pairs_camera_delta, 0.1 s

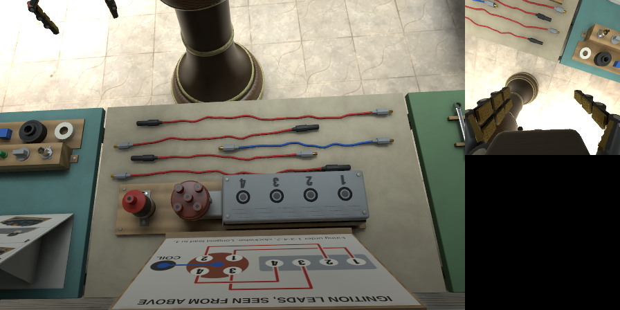R -353 -321 786, 7 33 94, -93 36 -6, 132. Camera 882, -7 -34 -94

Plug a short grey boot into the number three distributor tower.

position x=+5 y=+29 z=+7 rotation rx=+0.1 ry=-2.6 rz=-7.1 grip=-40
